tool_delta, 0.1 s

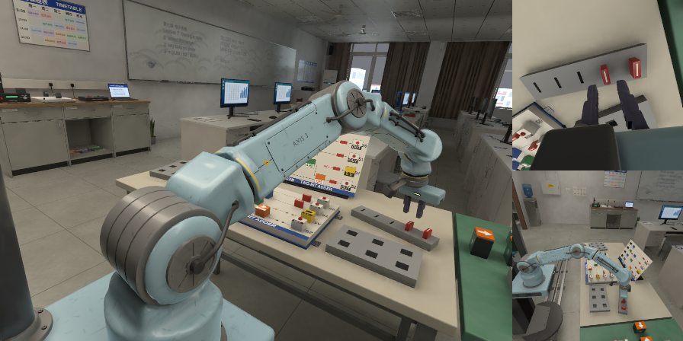R 473 328 734, 15 98 11, 58 0 -81, 26. Base. Camera 415, 2 31 95, 100 -7 0

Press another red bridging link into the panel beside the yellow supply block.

R501503506501501496500 B500500500
